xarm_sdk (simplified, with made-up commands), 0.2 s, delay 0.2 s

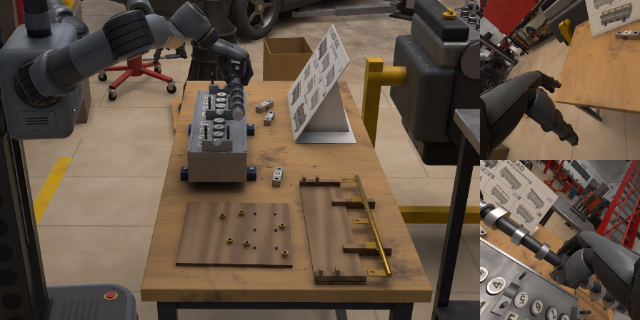R 572 -16 245, 11 -1 -99, 99 -10 11, 16, tips 17 29 123, 25 65 124, 6 57 124, -13 42 57. L 380 539 144, -1 0 -100, -83 -56 1, 96, tips 17 13 122, 29 -106 123, 6 -107 125, -18 -107 121. Base. Camera 416 -1727 865, 9 89 -45, 100 -9 0
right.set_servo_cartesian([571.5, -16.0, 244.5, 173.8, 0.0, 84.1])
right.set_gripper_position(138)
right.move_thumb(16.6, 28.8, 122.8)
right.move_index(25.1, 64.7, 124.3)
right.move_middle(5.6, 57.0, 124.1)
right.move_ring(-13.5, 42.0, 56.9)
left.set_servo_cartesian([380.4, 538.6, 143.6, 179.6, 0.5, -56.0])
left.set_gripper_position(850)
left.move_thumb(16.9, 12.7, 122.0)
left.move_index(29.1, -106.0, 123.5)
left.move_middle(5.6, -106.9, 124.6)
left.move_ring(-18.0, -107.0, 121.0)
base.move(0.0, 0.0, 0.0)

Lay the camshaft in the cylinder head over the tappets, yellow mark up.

right.set_servo_cartesian([534.7, 56.1, 220.3, 173.7, -0.1, 84.3])
right.set_gripper_position(4)
right.move_thumb(20.6, 56.9, 111.9)
right.move_index(24.1, 50.1, 119.2)
right.move_middle(5.6, 44.6, 117.4)
right.move_ring(-13.4, 42.0, 56.8)
left.set_servo_cartesian([378.7, 538.5, 144.4, 179.7, 0.3, -56.0])
